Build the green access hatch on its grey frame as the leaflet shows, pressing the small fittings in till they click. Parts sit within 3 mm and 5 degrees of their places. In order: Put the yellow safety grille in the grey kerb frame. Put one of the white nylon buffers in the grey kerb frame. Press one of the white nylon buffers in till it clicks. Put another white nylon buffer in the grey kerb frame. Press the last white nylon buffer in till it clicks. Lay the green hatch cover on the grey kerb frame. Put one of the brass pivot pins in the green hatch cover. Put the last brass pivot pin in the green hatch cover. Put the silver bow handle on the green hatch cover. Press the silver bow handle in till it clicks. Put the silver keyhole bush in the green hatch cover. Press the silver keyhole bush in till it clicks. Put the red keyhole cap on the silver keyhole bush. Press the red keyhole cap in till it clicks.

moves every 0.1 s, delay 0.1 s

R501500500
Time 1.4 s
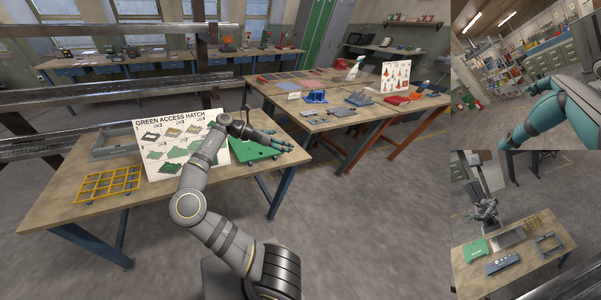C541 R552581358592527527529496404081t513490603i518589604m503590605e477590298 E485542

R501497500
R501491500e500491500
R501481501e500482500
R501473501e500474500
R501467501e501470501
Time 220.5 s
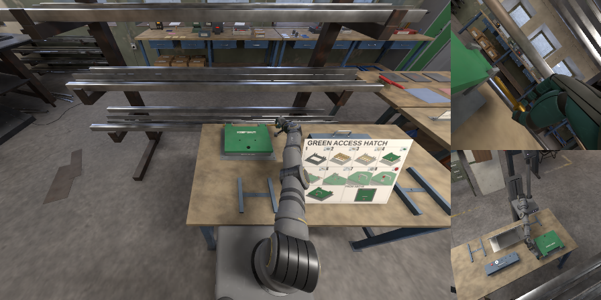C548 R585655441501586550490450586004t515529604i514552605m506538553e564620322 E500549

hold
hold
hold
hold
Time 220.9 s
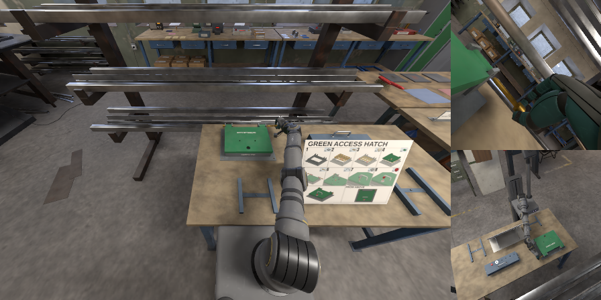C548 R585656441501586550490450586004t514529604i514552605m506538553e564621322 E500549

R502498500500501500500e491481504
R501499500500503499500e486469507
R499499500500505498500
R496500499500507497500
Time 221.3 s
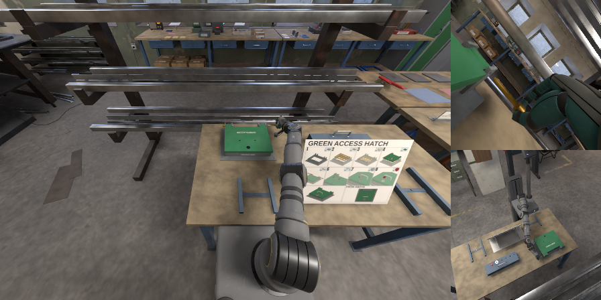C548 R586655441502586551492450586004t514529604i514552605m506538553e562616323 E500549

R497499499500508496500
R498499499500509496500
R499499499499508497500
R499500499499506497500
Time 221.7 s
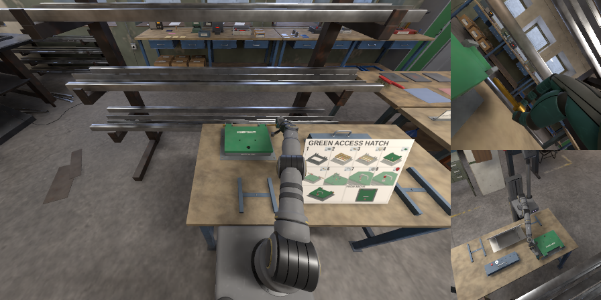C548 R585655441511586550497450586004t514529604i514552605m506538553e558606324 E500549

hold
R500499499500502499500
hold
hold
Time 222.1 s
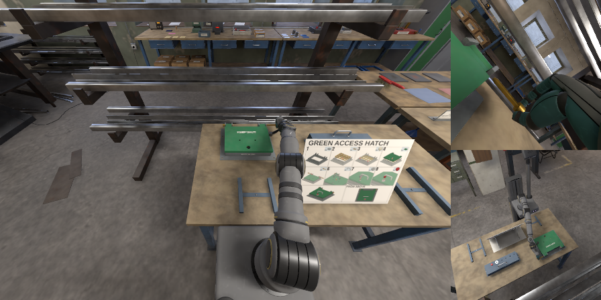C548 R585655441514586549500450587004t514529604i514552605m506538553e556604325 E500549

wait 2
R500500500
R499500500500499500500
R497500500500499501500
R496499500
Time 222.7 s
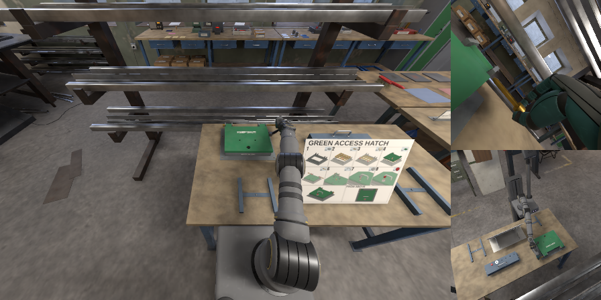C548 R585655441514586549500450587004t514529604i514552605m506538553e556603325 E500549

R495499500
R495499500
hold
R497500499
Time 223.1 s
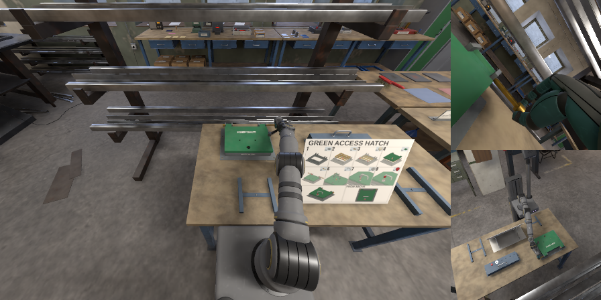C548 R583655441513586549500450587004t514529604i514552605m506538553e555603325 E500549

hold
hold
R500499500
hold
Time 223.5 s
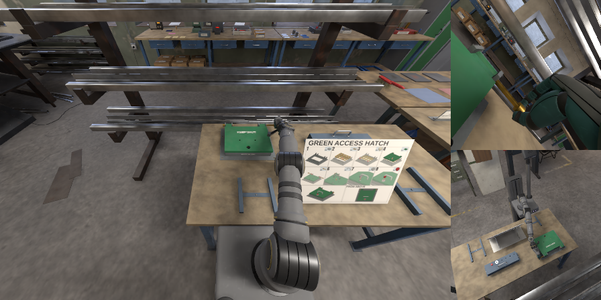C548 R582655441513586549500450587004t514529604i514552605m506538553e555602325 E500549

hold
hold
R498499500
R495499500
R492499500
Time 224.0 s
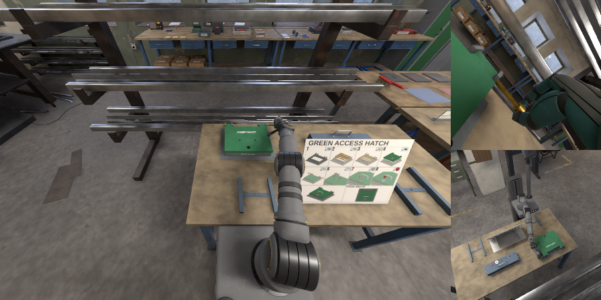C548 R582655441513586549500450587004t514529604i514552605m506538553e555602325 E500549

R490499499
R488500499
R487500499
R487499500
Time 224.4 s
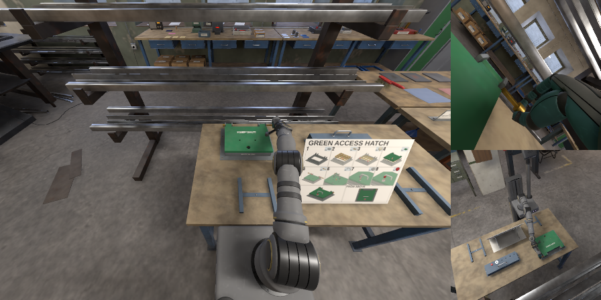C548 R579655441513586549500450587004t514529604i514552605m506538553e553601325 E500549

R488499500
R487499500
R487500500
R488499500
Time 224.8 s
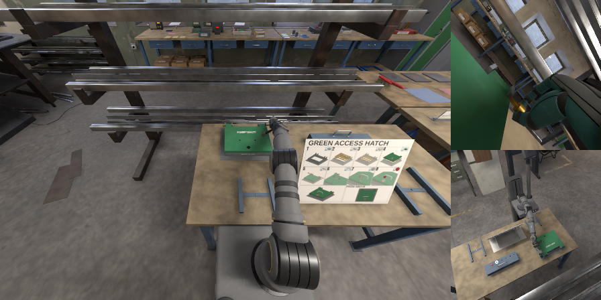C548 R574655441513586549500450587004t514529604i514552605m506538553e550599325 E500549

R489500500
R490499500
R491499500
R492499500
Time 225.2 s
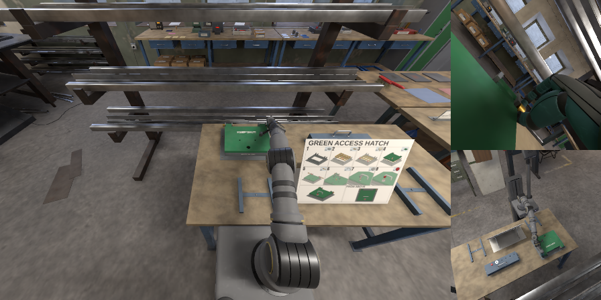C548 R571655441513586549500450587004t514529604i514552605m506538553e547598325 E500549

R494500500
hold
hold
hold
Rt503508498i501492498
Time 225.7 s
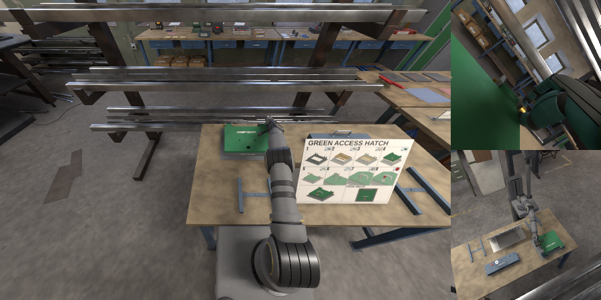C548 R569655441513586549500450587004t512529604i514552605m506538553e545598325 E500549

Rt501503499i500497499
Rt500499500i500501500
Rt500498500i500501500
Rt501498500i501502500
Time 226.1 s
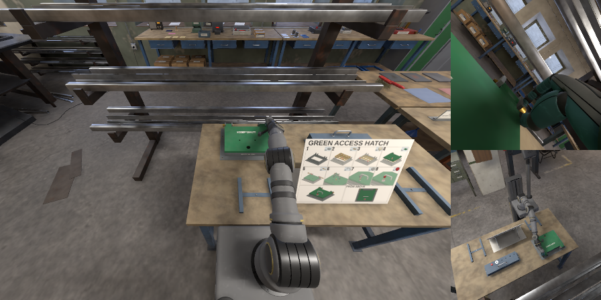C548 R569655441513586549500450587005t511528604i513554605m506538553e545598325 E500549

Rt501497500i500502500
Rt502492500i500506500m500500501
Rt503490500i499507500m500499505
Rt504490501m500498506
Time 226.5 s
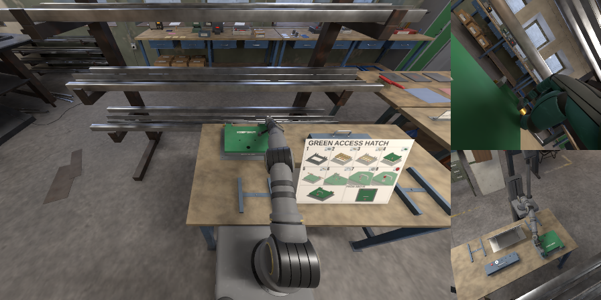C548 R569655441513586549500450587010t510525604i513557605m506538553e545598325 E500549

Rt505491501i500501500m500499506
R499500499t506493501i500499500m500500505
R498496498
R497492496t506496500
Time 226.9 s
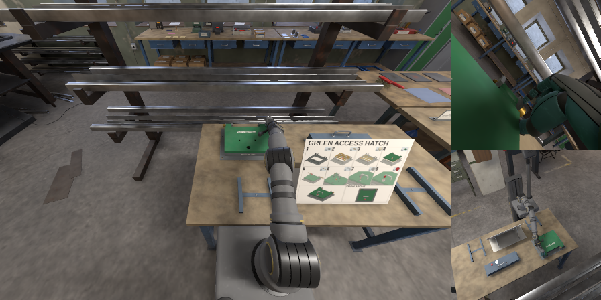C548 R569655441513586549500450587019t511517604i513560605m506536561e545597325 E500549

R496487494t506498500
R496482492
R496479491t505501500
R496478491t504502500
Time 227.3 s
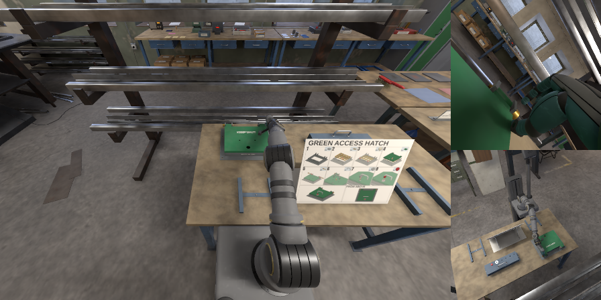C548 R568651439513586549500450587021t513515604i513560605m506537562e544593324 E500549

R497480491m500500501
R498485493t500503500
R500490495t497503500
hold
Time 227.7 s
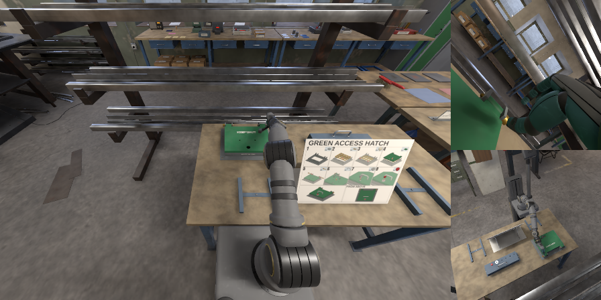C548 R567645436513586550500450587019t516517604i513560605m506537562e542586322 E500549

R500498499t497501500
hold
hold
hold
R502492494497499501500
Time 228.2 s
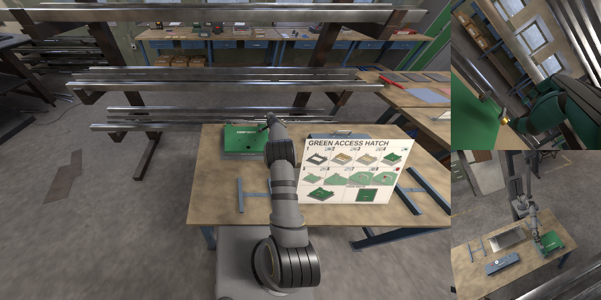C548 R567644436513586549500450587017t513519604i513560605m506537562e542585322 E500549

R504485487494499502500
R505481482492499503500
R504482480492499503500e527473482
R503484479491498503500e515477484
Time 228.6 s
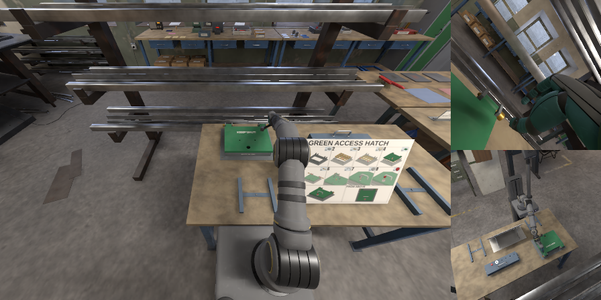C548 R568640432511589544500456590017t513519604i513560605m506537562e547580319 E500549

R503487478491498503500e497481488
R505488471487498504500e484481489
R507487464483499506500
R508488463482499506500
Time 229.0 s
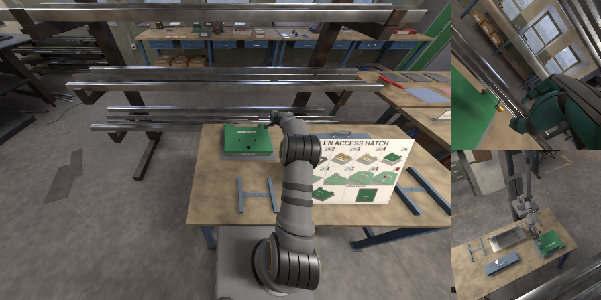C548 R569636424506594534499466594017t513519604i513560605m506537562e549573314 E500549

R508490466484500506500
R506494477489500504500
hold
R501499495
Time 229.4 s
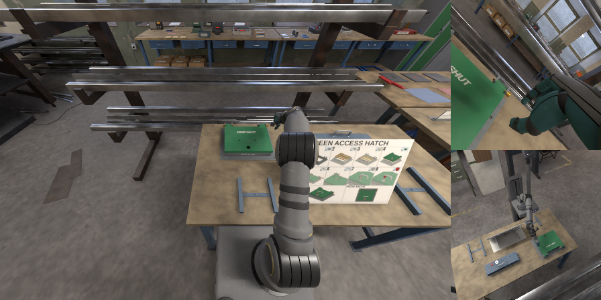C548 R571633414500598519501481598017t513519604i513560605m506537562e544568311 E500549

hold
hold
hold
B500499500
B500493500
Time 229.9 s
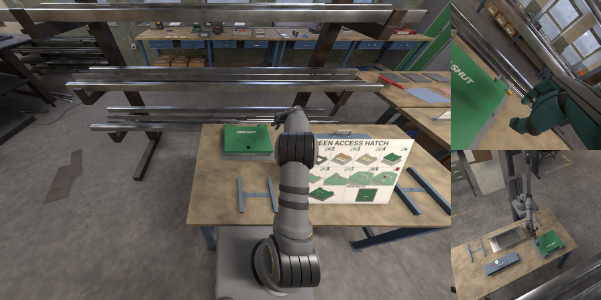C548 R571633413500598517501483598017t513519604i513560605m506537562e544567311 E500549

B500483500
B500473500
B500464500
B500456500
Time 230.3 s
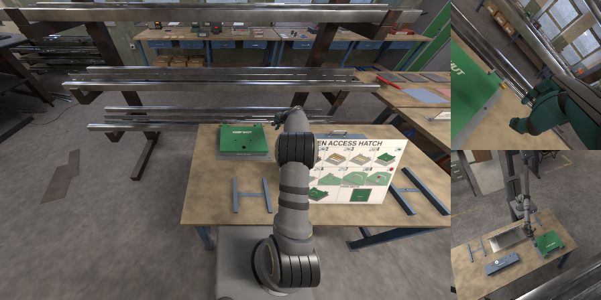C548 R571633413500598517501483598017t513519604i513560605m506537562e542567311 E500549

B500448500
B500442500
B500437500
B500434500
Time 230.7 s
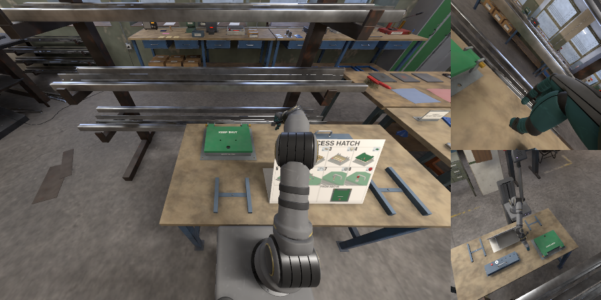C548 R571633413500598517501483598017t513519604i513560605m506537562e540567311 E500549

B501432500
B501431500
B500432499
B500435499
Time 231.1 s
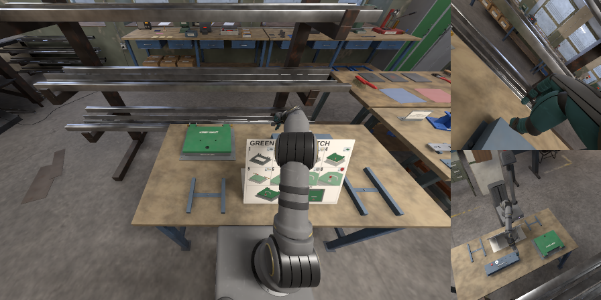C548 R571633413500598517501483598017t513519604i513560605m506537562e540567310 E500549

B500439500
B500444500
B500451500
B500459500
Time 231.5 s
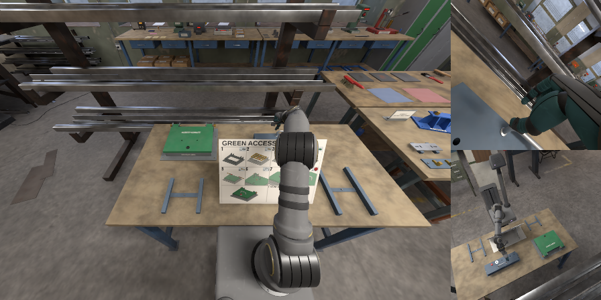C548 R571633413500598517501483598017t513519604i513560605m506537562e540567311 E500549

B500467500
B500476500
B500487500
hold
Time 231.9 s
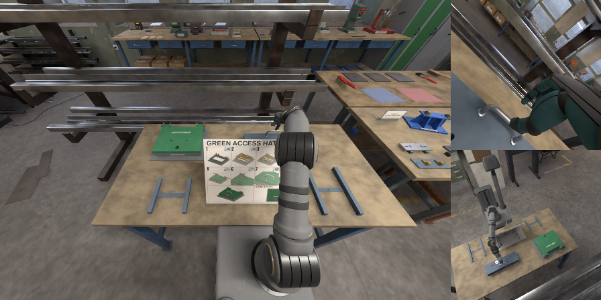C548 R571633413500598517501483598017t513519604i513560605m506537562e542567311 E500549

hold
hold
hold
R503500500
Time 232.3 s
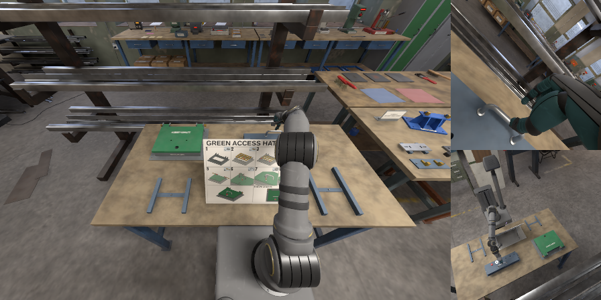C548 R571633413500598517501483598017t513519604i513560605m506537562e544567311 E500549

R505500500
R507499499
R508499499
hold
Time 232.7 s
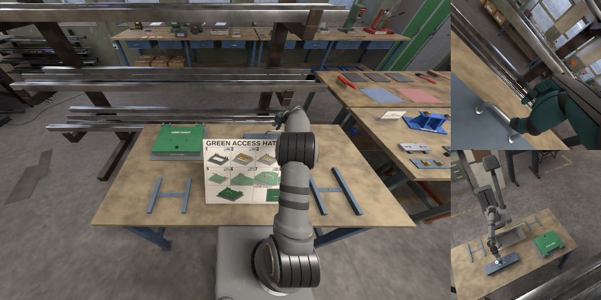C548 R572633413500598517501483598017t513519604i513560605m506537562e544568311 E500549

hold
hold
hold
R501505501
R501511502
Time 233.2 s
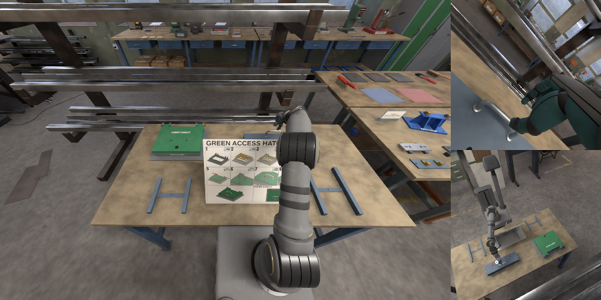C548 R573633413500598517501483598017t513519604i513560605m506537562e545568311 E500549

R501519503
R501524504500501499500
R501524504
R501522503
